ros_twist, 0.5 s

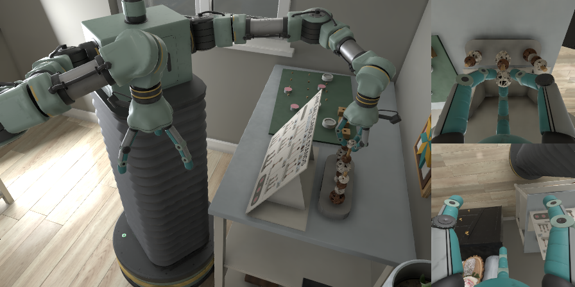R 425 -158 370, 0 0 -100, 0 100 0, 142, tips 0 -82 147, 71 41 147, -71 41 147. L 556 429 204, 0 0 -100, 90 -44 0, 25, tips 0 22 146, 19 -10 146, -16 -9 146. Base. Camera 946 -360 857, -63 44 -65, 58 82 0

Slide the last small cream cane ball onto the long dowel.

right_twist: {linear: {x: 0.000, y: 0.000, z: 0.000}, angular: {x: 0.00, y: 0.00, z: 0.00}}
right_gripper: {position: 0.142}
right_thumb: {thumb_x: 0.000, thumb_y: 0.000, thumb_z: 0.000}
right_index: {index_x: 0.000, index_y: 0.000, index_z: 0.000}
right_middle: {middle_x: 0.000, middle_y: 0.000, middle_z: 0.000}
left_twist: {linear: {x: -0.002, y: -0.003, z: -0.058}, angular: {x: 0.00, y: 0.00, z: 0.00}}
left_gripper: {position: 0.011}
left_thumb: {thumb_x: 0.000, thumb_y: 0.000, thumb_z: 0.000}
left_index: {index_x: 0.000, index_y: 0.000, index_z: 0.000}
left_middle: {middle_x: 0.000, middle_y: 0.000, middle_z: 0.000}
cmd_vel: {linear: {x: 0.000, y: 0.000}, angular: {z: 0.000}}
